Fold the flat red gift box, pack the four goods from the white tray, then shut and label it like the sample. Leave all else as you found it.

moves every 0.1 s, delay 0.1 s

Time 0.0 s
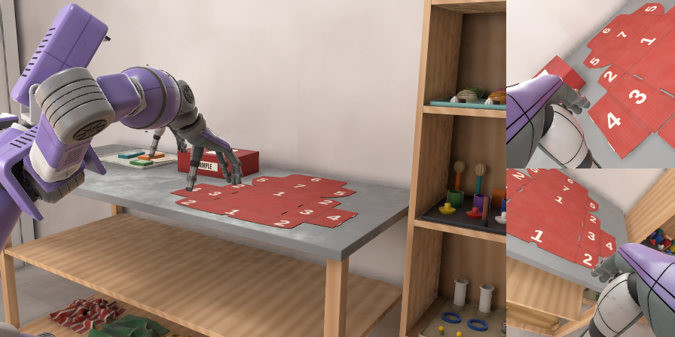C513 R480574537500600500572500569096t515488623i521606624m504606625r487607622e438522448 L435576643500600500427500431096t515512623i521394624m504394625r487393622e351556652

hold
B501499501
B503496502
B507491504
B511486506
B514482509
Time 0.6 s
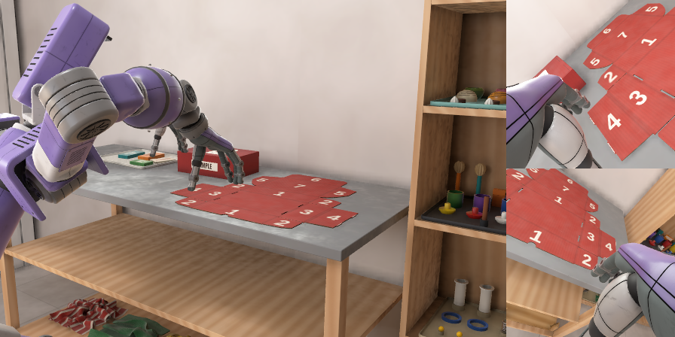C513 R482574537500600500572500569096t515488623i521606624m504606625r487607622e440522448 L436576644500600500428500431096t515512623i521394624m504394625r487393622e352556651

B517479511
B520475512
B522472513
B524470515
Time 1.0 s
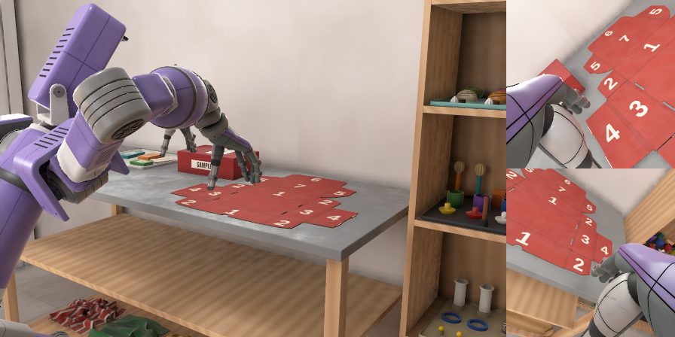C513 R493574540500600500570500572096t515488623i521606624m504606625r487607622e455522450 L444576645500600500430500429096t515512623i521394624m504394625r487393622e360556650

B526468516
B528466517
B529464518
B529464518
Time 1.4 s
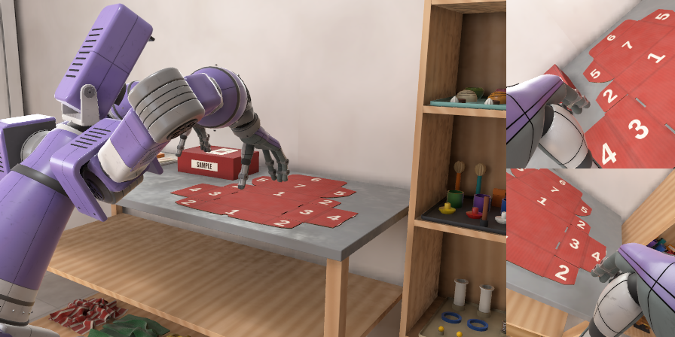C513 R510574544500600500566500575096t515488623i521606624m504606625r487607622e476522453 L456576647500600500434500425096t515512623i521394624m504394625r487393622e372556648

B529464518
B529463518
B529463518
B528466517
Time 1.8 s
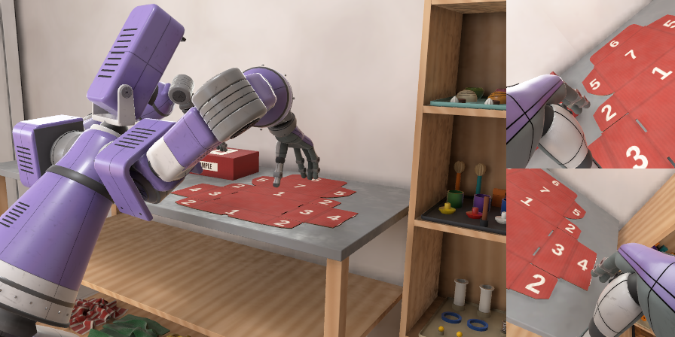C513 R529574550500600500562500579096t515488623i521606624m504606625r487607622e501522457 L469576650500600500438500422096t515512623i521394624m504394625r487393622e385556646

B526468516
B524470515
B522473513
B519476512
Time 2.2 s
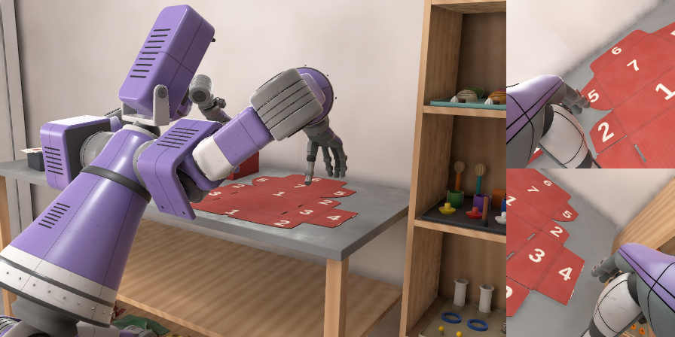C513 R547574557500600500558500582096t515488623i521606624m504606625r487607622e522522462 L482576653500600500442500419096t515512623i521394624m504394625r487393622e398556645

B516479511
B513483509
B511487506
B507491504
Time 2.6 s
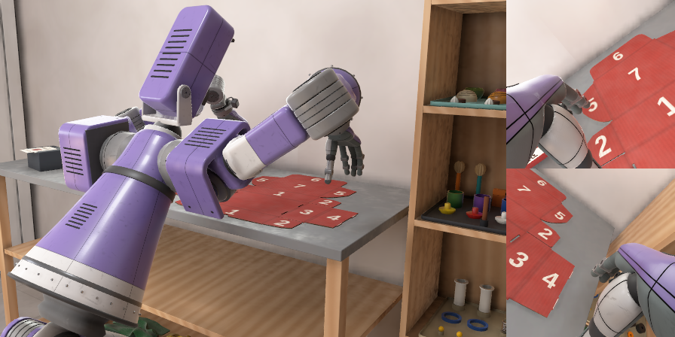C513 R558574562500600500555500583096t515488623i521606624m504606625r487607622e536522466 L489576656500600500445500417096t515512623i521394624m504394625r487393622e406556645

hold
hold
hold
hold
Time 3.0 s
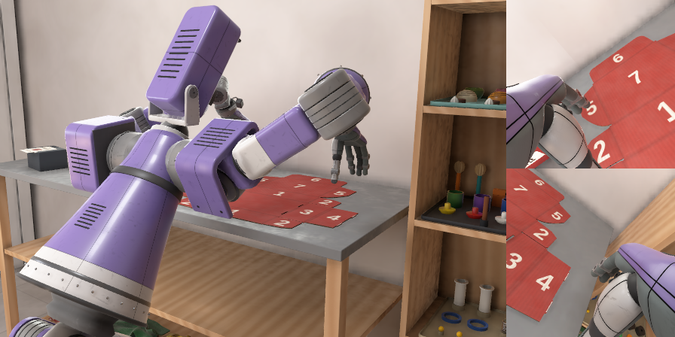C513 R560574563500600500555500584096t515488623i521606624m504606625r487607622e539522467 L491576656500600500445500416096t515512623i521394624m504394625r487393622e408556645

hold
hold
hold
L500499500
R500496500e502500499 L500496500e502502500
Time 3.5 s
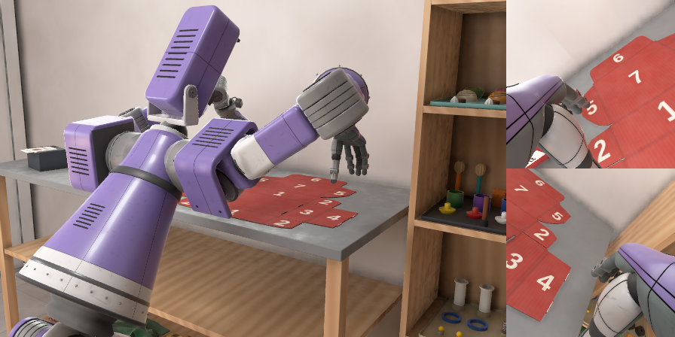C513 R560574563500600500555500584096t515488623i521606624m504606625r487607622e539522467 L491576656500600500445500416096t515512623i521394624m504394625r487393622e408556645

R500491500e504498498 L500490499e504502499
R500485499e505493498 L500485499e505497498
R500481499e505488498 L500481500e505492497
R500476500e505486499 L500476500e506489497
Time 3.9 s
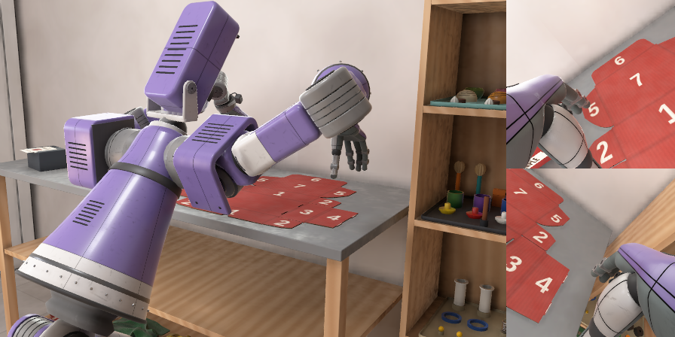C513 R560570562500600500555500584096t515488623i521606624m504606625r487607622e541521466 L491572656500600500445500416096t515512623i521394624m504394625r487393622e409555645

R500476500e504486499 L500476500501500500500e506488497
R500479500e503485499 L500479500e504487497
R500481500e502484499 L500481500e502486497
R499481501e502485499 L500481500e503486497
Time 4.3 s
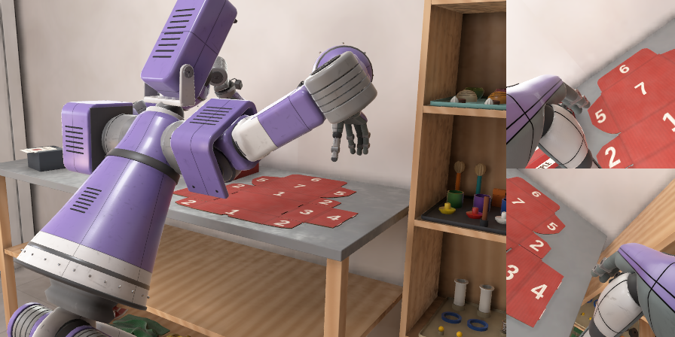C513 R560560562500600500555500584096t515488623i521606624m504606625r487607622e542514466 L491561656500600501445501416096t515512623i521394624m504394625r487393622e412550643

R500481501501500500500e502486499 L500480500e503486497
R500482500e502485499 L500482500e502487497
R500481500e502483500 L500481500e502485497
R500479500e502482500 L500479500e502484497
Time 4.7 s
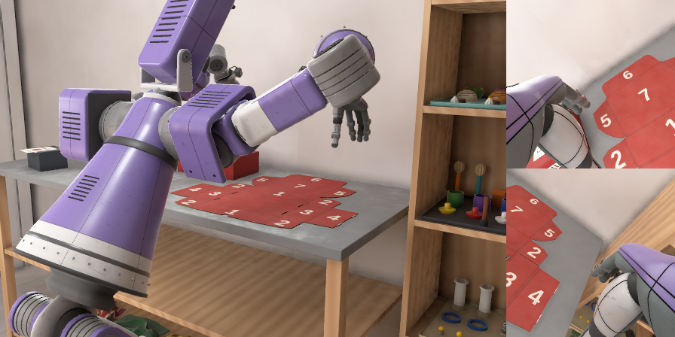C513 R560551562500600501555499584096t515488623i521606624m504606625r487607622e543508466 L491553656500600501445501416096t515512623i521394624m504394625r487393622e413544642

R500479500e502483500 L500480501e502484497
R500479500e502482500 L500479500e503483497
R500478500e501481500 L500478500e503483497
R500479500e501482500 L500479500e502484497
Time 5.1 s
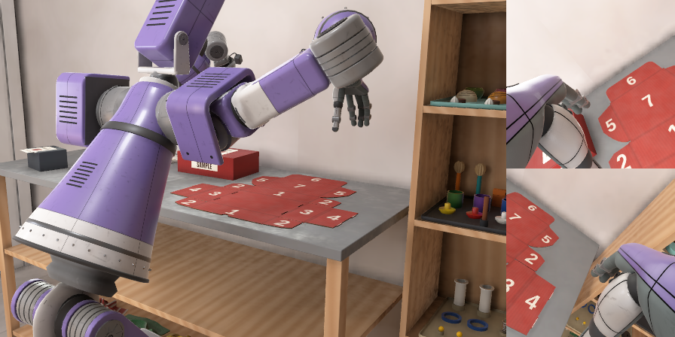C513 R560542562500600501555499584096t515488623i521606624m504606625r487607622e544500466 L491543656500600501445501416096t515512623i521394624m504394625r487393622e414536641

R500481500e502483500 L500481500e502485497
R500480500500500499500e502481500 L501480500e502484496
R500480500e501480500 L501480500e502483496
R500481500e502481500 L500481500e503485496
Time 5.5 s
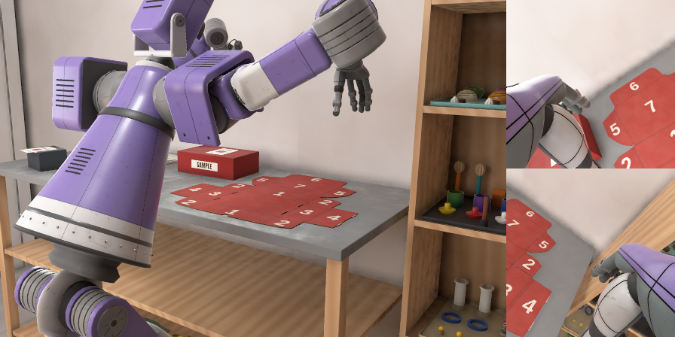C513 R560532562501600501555499584096t515488623i521606624m504606625r487607622e545491466 L491534656500600501445501416096t515512623i521394624m504394625r487393622e415529639

R500483500e503481500 L500484500e502487495
R501489501500500501500e503484501 L500490500e501491495
R501496501499500501500e503492502 L500497501499500500500e502499496
R500501500 Le503504498
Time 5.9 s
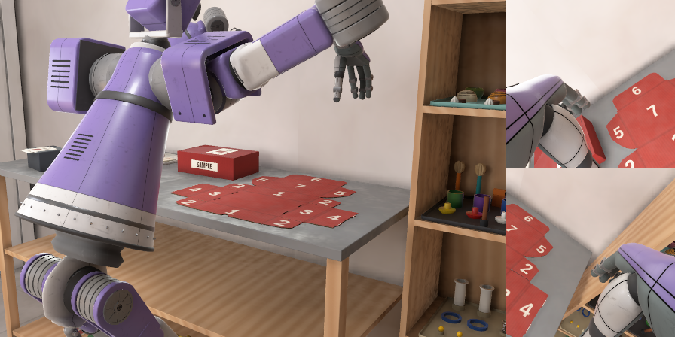C513 R560525563500600501555499584096t515488623i521606624m504606625r487607622e546483466 L491527656500600501445501416096t515512623i521394624m504394625r487393622e416523637

R500500500 L500500500
hold
hold
hold
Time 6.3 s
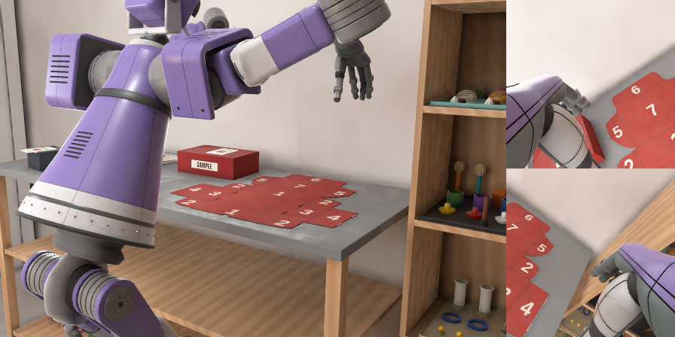C513 R560526563500600500555500584096t515488623i521606624m504606625r487607622e546483467 L491527656500600500445500416096t515512623i521394624m504394625r487393622e417524637

Rm500499500
Ri498500500m500485500r500492501
Ri496500500m500453485r500462496
Ri495500500m501444465r502437471
Rm502456453r502445450
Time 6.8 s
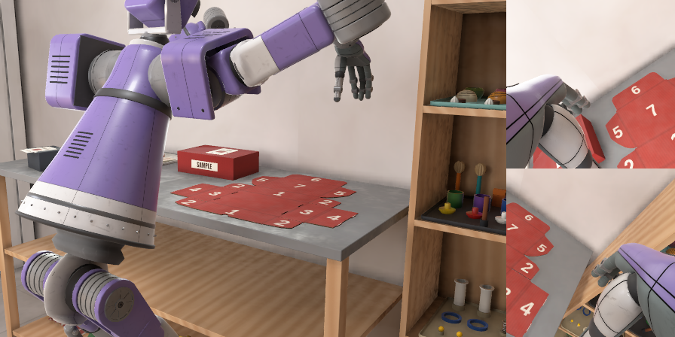C513 R560525563500600500555500584094t515488623i519606624m504588624r487595623e546483467 L491527656500600500445500416096t515512623i521394624m504394625r487393622e417524637

Ri498500500m502481463r503471453
Rr501494471
Rr500500490
Rr500501495
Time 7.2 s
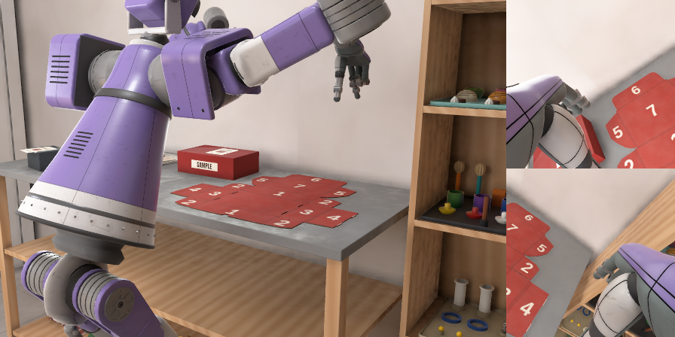C513 R560525563500600500555500584072t515488623i516605624m506544576r490540571e546483467 L491527656500600500445500416096t515512623i521394624m504394625r487393622e417524637

R500500500m500500499
R502505499
R505513498500501501500
R509521497e508521498
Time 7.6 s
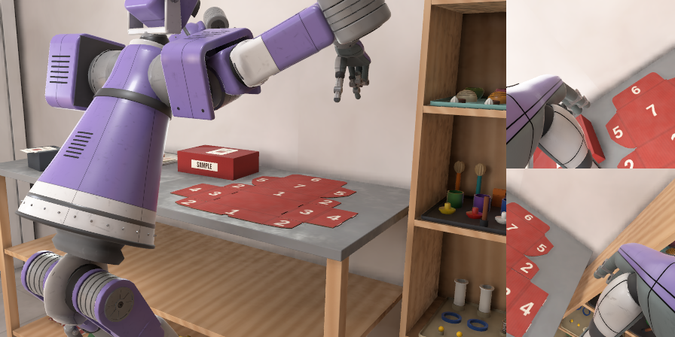C513 R560526562500600500555500584072t515488623i516605624m506544574r490541566e546484467 L491527656500600500445500416096t515512623i521394624m504394625r487393622e417524637

R510531498500500501500e512531498
R508540499500500502500e513536499
R504547503500499502500e513540502
R497555508499497502500e514545506
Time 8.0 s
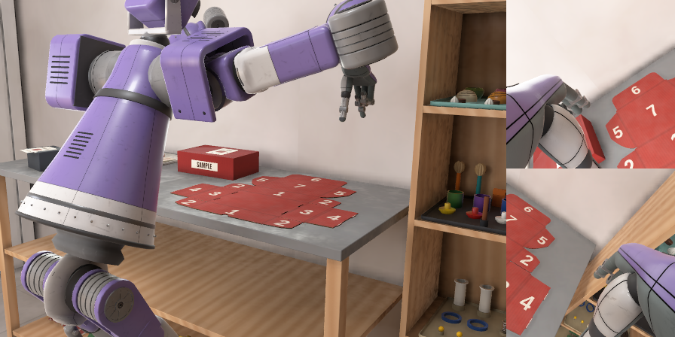C513 R564539562497600500555501583072t515488623i516605624m506544574r490541566e551496466 L491527656500600500445500416096t515512623i521394624m504394625r487393622e417524637

R488559514499494502500e514551512 Le500501500
R478558520500492501500e513553517
R467557526501489500500
R456552533502486499500e508554530
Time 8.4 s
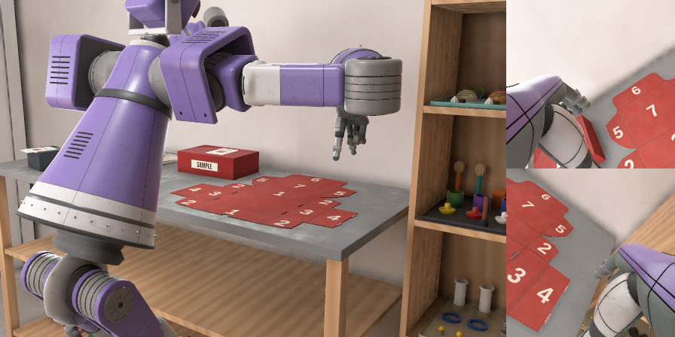C513 R559565567494600499548504587072t515488623i516605624m506544574r490541566e557517471 L491527656500600500445500416096t515512623i521394624m504394625r487393622e417524637

R447547535503485499500e505550535
R442535535505484498500e502542537
R437528533506482498500e499539539
R438519529507483497500e497532538 L500499500
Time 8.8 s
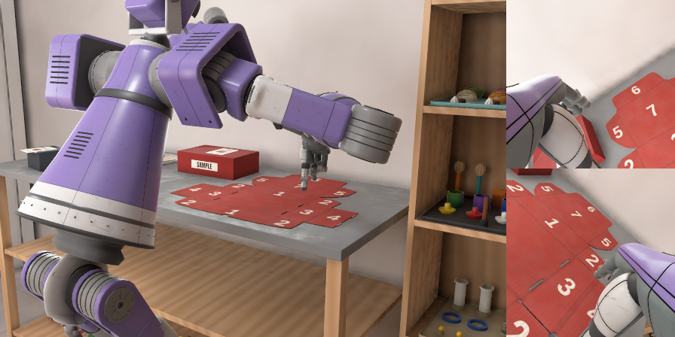C513 R536585582496600502527499596072t515488623i516605624m506544574r490541566e559539486 L491527656500600500445500416096t515512623i521394624m504394625r487393622e417524637

R441513525507484497500e495526537
R448506520507486498500e494519532
R455503514506488498500e494515527
R467502509505491498500e496510520
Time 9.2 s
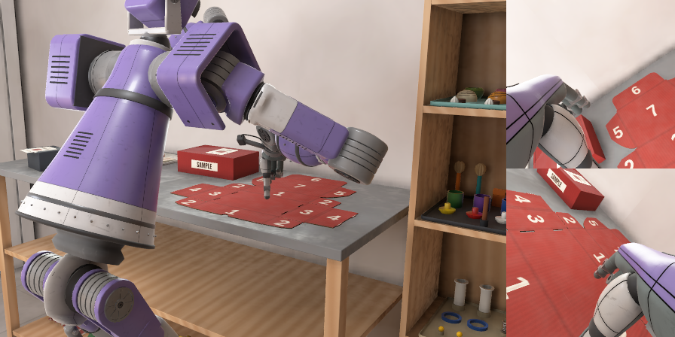C513 R510590593498599512503488599072t515488623i516605624m506544574r490541566e556551503 L491527656500600500445500416096t515512623i521394624m504394625r487393622e417524637

R477500506504493499500e497506513
R489500503
R497500501
hold
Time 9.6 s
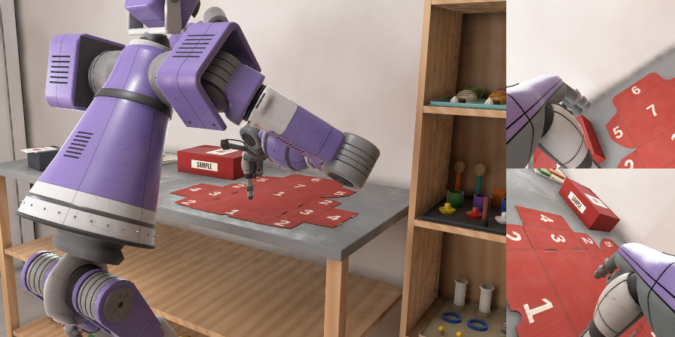C513 R500591596499598518492482598072t515488623i516605624m506544574r490541566e555555509 L491527656500600500445500416096t515512623i521394624m504394625r487393622e417524637

hold
R494519495t500505501i499496501 L503515495500508500500e490504501
R487537489t500510501i499490501 L506531489500515500500e481512501
R480540484t500511501i500489501 L507537488500517499500e483519499
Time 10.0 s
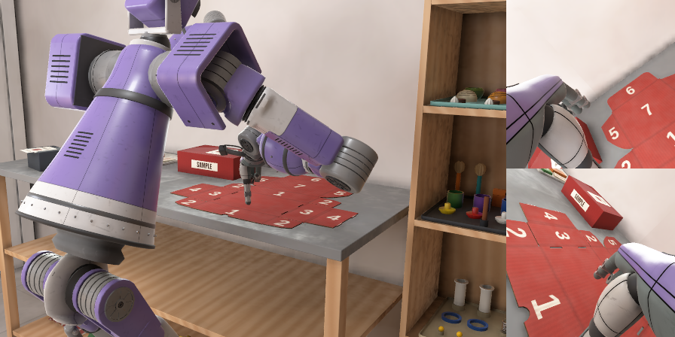C513 R498597594498599517493483598068t515490624i515603625m506544574r490541566e554556508 L492532655500600500438500421096t515512623i521394624m504394625r487393622e415525637

R476533481t500511500i500487498 L507536488500518499500
R483520487t500511495i500487490 L508538487500519499500
R494511494t503513488i501486483 L508537488500519499500
Rt508512484i501490485 L508537489500518499500e493526493
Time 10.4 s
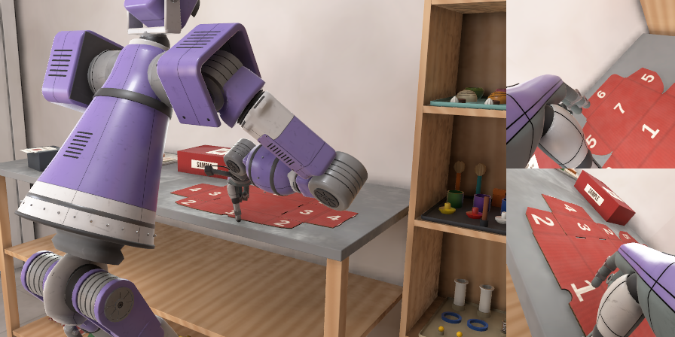C513 R490606588499599517492483598044t508505622i515584620m506544574r490541566e548564504 L496548649501600501419501441096t515512623i521394624m504394625r487393622e409534635

Rt505507490i500497493 L507537489500518499500
Rt501505493i500499498 L507536487500518499500
Rt500503499i500498499m500500499r500500499 L507537487500518499500
Rt500500498i500499499m500499500r500499500 L508536488500518499500
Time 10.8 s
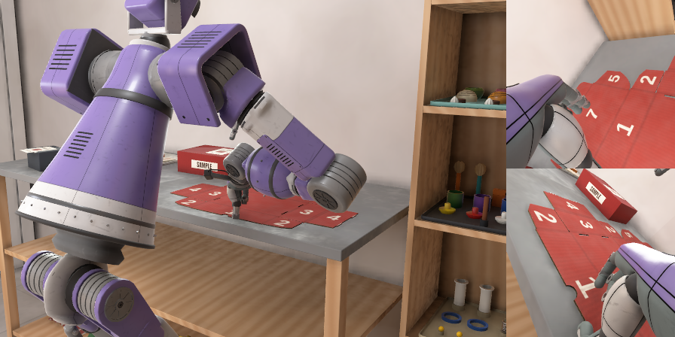C513 R490608588499599517492483598030t515516608i516578608m506544574r490541566e547565503 L499564644502600500406502466096t515512623i521394624m504394625r487393622e406544632

R500500500t500503499i500497499m500500499 L507536488500518499500
Rt501500499i500501500m500500501 L507536488501518499500
L508537487501518499500
L508536488500518499500
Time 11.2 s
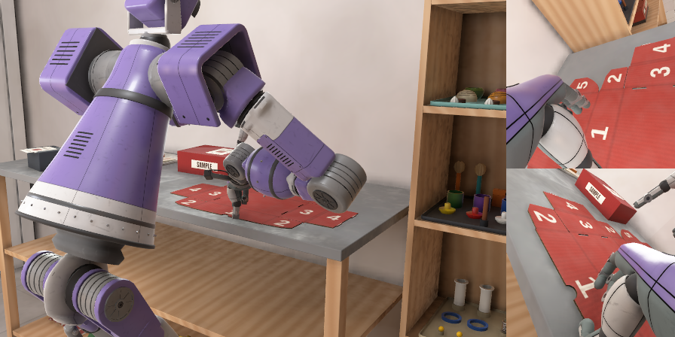C513 R490608588499598517493483598028t516517607i516576607m506543574r490540566e547565503 L503581638504600500400504494096t515512623i521394624m504394625r487393622e406551629

Rt500499500 L508538490500517500500
L511543494500511500500
L513542499500505500500
L509528500
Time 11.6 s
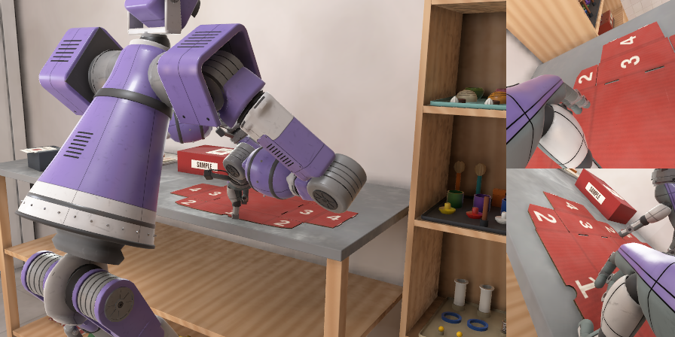C513 R490608588499598517493483598029t516516607i516577608m506543575r490540566e547565503 L507599635504600499401504514096t515512623i521394624m504394625r487393622e409557625

L503508500
hold
hold
L500500500
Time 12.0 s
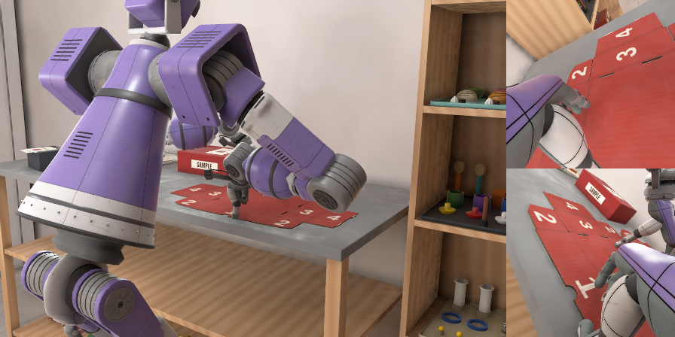C513 R490608588499598517493482598029t516516607i516577608m506543575r490540566e547565503 L509603635504600500401504515096t515512623i521394624m504394625r487393622e412560624

hold
L500504500
R499500501500499500500 L499510500500500499500
R498500501 L498516500
L499520501
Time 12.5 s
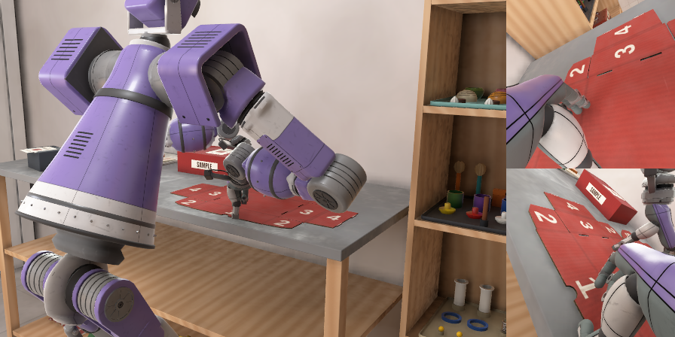C513 R490608588498598517492483598029t516516607i516577608m506544575r490540566e547565503 L509606635505600500401505515096t515512623i521394624m504394625r487393622e412561623

L500517500
hold
L496515500t500496502
Lt500495502
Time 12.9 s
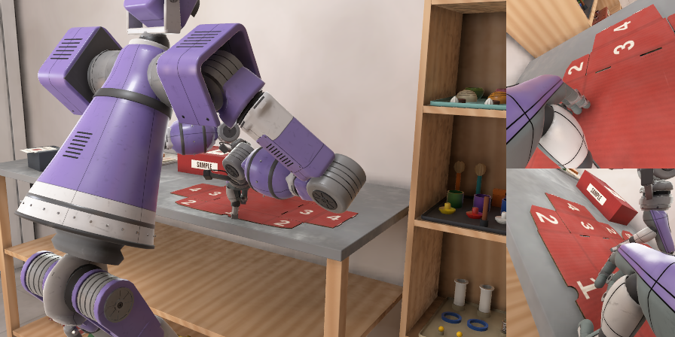C513 R489608588498598518492482598029t516516607i516577608m506543575r490540566e547565503 L509608635505600500401505515096t515516622i521394624m504394625r487393622e412562622

Lt500494502
Lt500493502
Lm500500501
R501500503 Lt500492503
Lt500491503
hold
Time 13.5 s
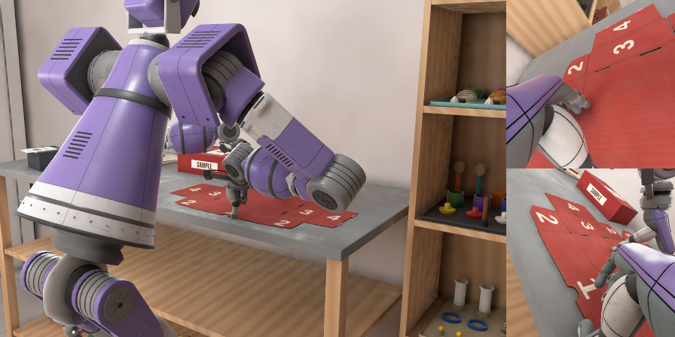C513 R489608588498598518492482598029t516516607i516577608m506543575r490540566e547565503 L509608635504600500401504515096t515516622i521394624m504393625r487393622e412562622

R501500501 Lt500490503
hold
R501501501 Lt501490503m500501502
R501506502 L497516500t501489503
R501511502499501500500 L497517500
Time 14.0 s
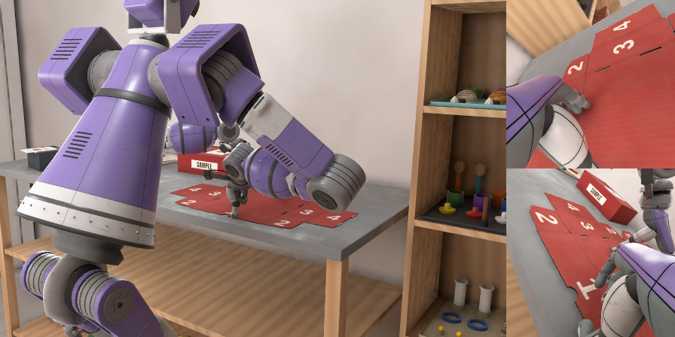C513 R490608588499598518492482598029t516516607i516577608m506543575r490540566e547565503 L509608635504600501401504515096t515515622i521394624m504393625r487393622e412562622

R502508504 L497517499t500488503
R505503506500500500500 L496518498t500488504
R506503508 Lt501487504m500502501
R506502507
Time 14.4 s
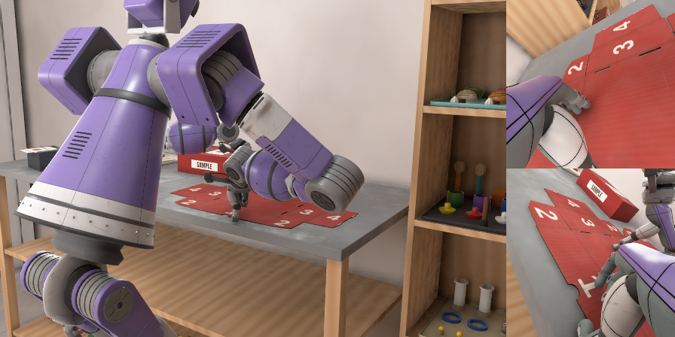C513 R490610590499599517492483598029t517516607i516577608m506543575r490540566e547566504 L509608635504600501401504514096t514514622i521394624m503392626r487393622e412562622

R505502506
R504502505t499501500 Lt502487504
R504502504t498501499 Lm501503501
R504502504
Rt497502499 Lt503487504m502504500
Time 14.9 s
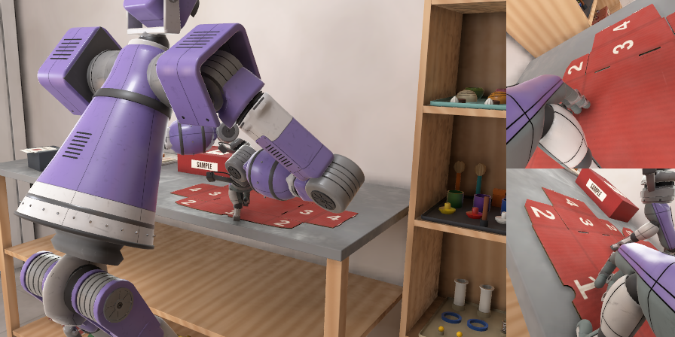C513 R491610591498599517492483598030t518515607i516577608m506543575r490540566e547566505 L509608635505600501401504514096t514513623i521394624m503392626r487393622e412562622

Rt496502499
Lm502505501
R504502505 Lt503487504
R505501506t496502499 Lm501506501
R505499506499500501500t496503499
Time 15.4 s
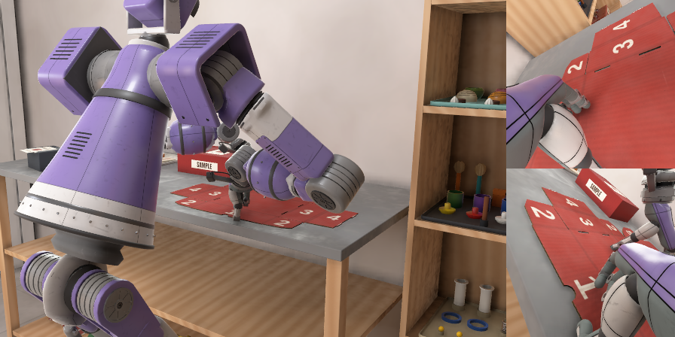C513 R491610591498599516492483598030t517515607i516577608m506543575r490540566e547566505 L509608635504600501401504514096t514513623i521394624m504392625r487393622e412562622

R505497506497500502500t495503499 Lt504486504
R506494506495500503500t495504498 Lm502507502
R506491507494500504500
R507490508493500505500e510487514 Lm502507502
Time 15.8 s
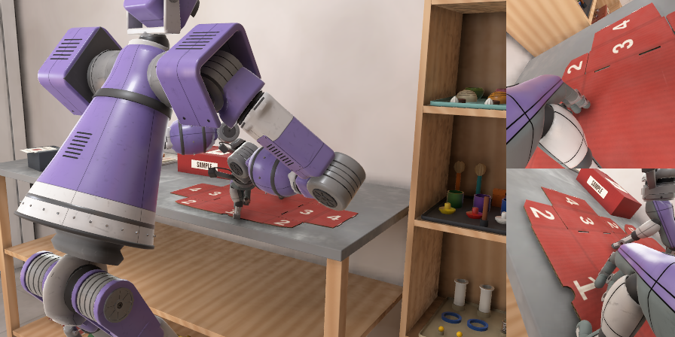C513 R491609591495599511493488599031t517515608i516577608m506543575r490540566e548564507 L509608635504600501401504514096t514513623i521394624m504392624r487393622e412562622

R507488509491500506500t495505497 Lm502507502
R508488510490500507500 Lm502508502
R507488511490499507500t497503498
R506489509489499508500t502498501 Lt504486503
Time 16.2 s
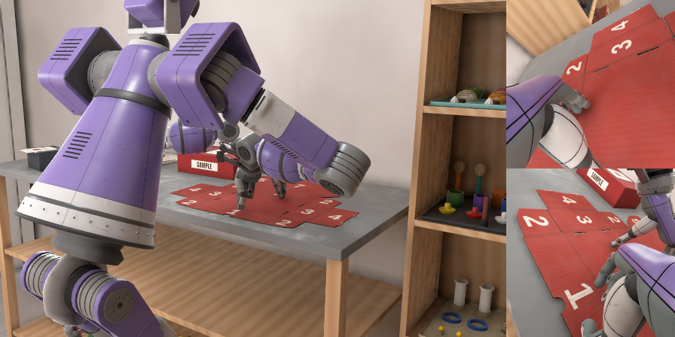C513 R493605593487599499494501600026t513519606i516577608m506543575r490540566e552559513 L509608635504600501401504514096t515513623i521394624m504393625r487393622e412562622

R504490506490500508500t504497501
R495499493499501501500
R486508480508501495500 Lm501508502
R487515480513501492500 Lm500508502
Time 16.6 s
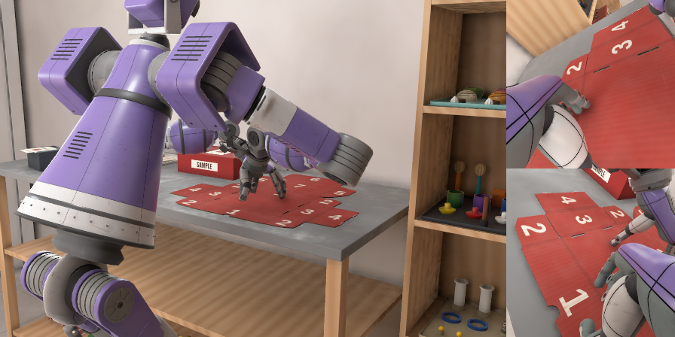C513 R493601594479597488493510599028t516517606i516577608m506544575r490540566e553556517 L509608635504600501401504514096t515513622i521394624m505393625r487393622e412562622

R493517489515502492500 Lt504484504
R499516498515502492500
R503514504514501492500
R509508513511501493500e495506494
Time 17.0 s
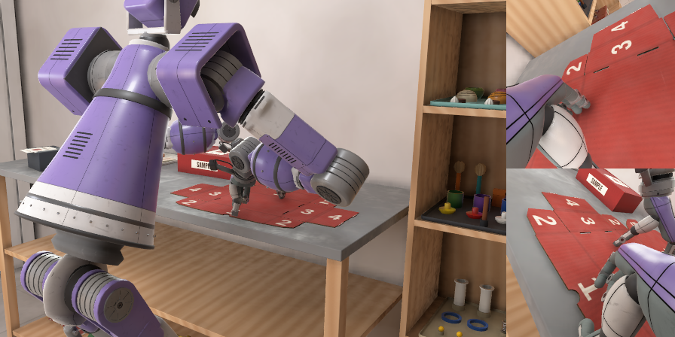C513 R490608588491599510496489599029t516517607i516577608m506544575r490540566e549563505 L509607635504600501401504515096t515513623i521394624m504393625r487393622e412562622

R514500519509501494500e500501502
R514485519506500497500e506494506 Le495504498
R517473520504498498500t496503499e511486510 Lt505484504
R520469523500495499500t495505498e517477516
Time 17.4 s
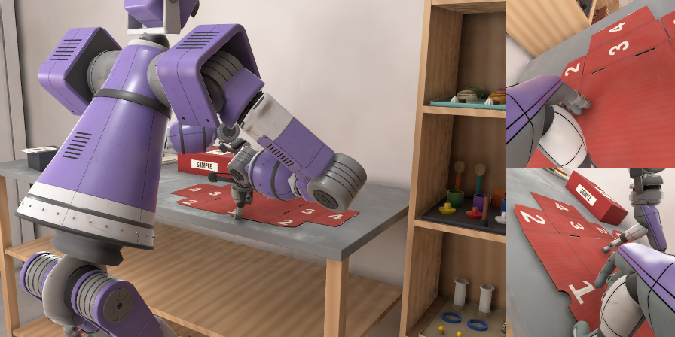C513 R493607594498597523496477597033t520512609i516577608m506544575r490540566e548564504 L509607635504600501401504515096t511511623i521394624m503394626r487393622e412561623

R521476523495492500500 Lt510486504
R525485524494489500500t500501500 Lt511486504m501505501
R528493525495487500500t501500500
R529502522497486500500 Lt512487504m501505501
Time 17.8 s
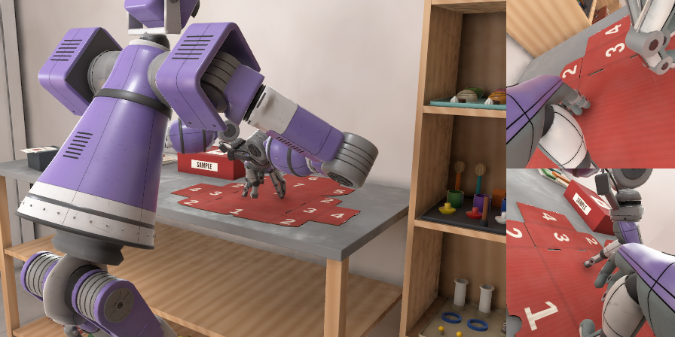C513 R502597604497598519484480597028t515517607i516577608m506544575r490540566e555553512 L509607635504600502401504515096t511511623i521394624m504395626r487393622e412561623

R527508517499486500500 Lt512487504m501504501
R520510509501487501500 L496518496t513488504
R513508504502488501500 Lt513488504
R506505501501492500500 Lt514489503m501504501
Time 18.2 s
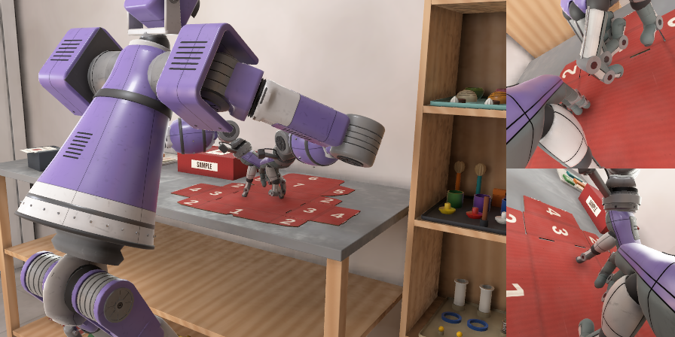C513 R513599611493598516464482592029t516517607i516577608m506544575r490540566e559545515 L509607636504600502401504515096t512510623i521394624m504395625r487393622e412561623

R502502501500497500500 Lt514489503m501503501
R501501501 Lt515489503
Lt515489503
R499500499500501500500 Lt515490503m500502501
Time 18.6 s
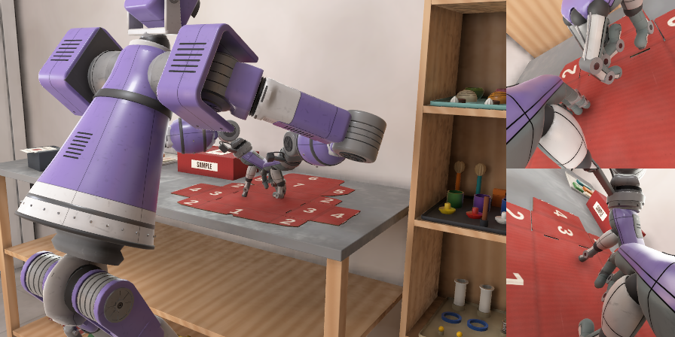C513 R515600611492598517458481589029t516517607i516577608m506544575r490540566e560543516 L509607636504600502401504515096t513511623i521394624m504395625r487393622e412561623

R490500489499506500500 Lt516490503
R480500480499512500500
R476500476499515500500 Lt516491503
R477500477499515500500 Lm500501501
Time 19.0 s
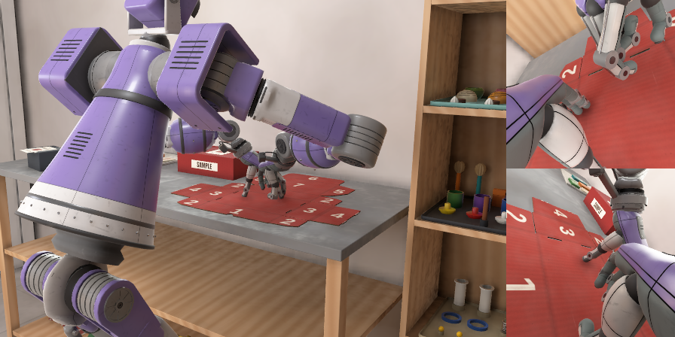C513 R510600606494598517466482592029t516517607i516577608m506544575r490540566e559546512 L509607636504600502401504516096t513510623i521394624m504395625r487393622e412561623

R476504478499514499500 Lt516492502
R475509478500511499500e488521492
R474517479500507500500e487521492 Lt517492502m500500501
R476524483e486520492
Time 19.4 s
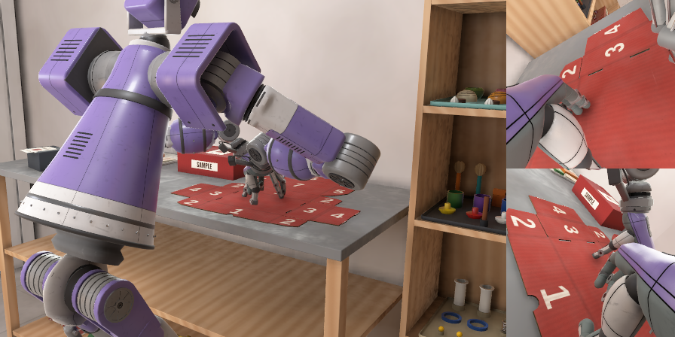C513 R500601595498599517486483597029t516517607i516577608m506544575r490540566e554556506 L509607636504600502401504516096t513511623i521394624m504395626r487393622e412561623

R485524490e489515494 Lt517493501
R496518498e495508497 Lt518493501
R502509503 Lm500499500
R502503504
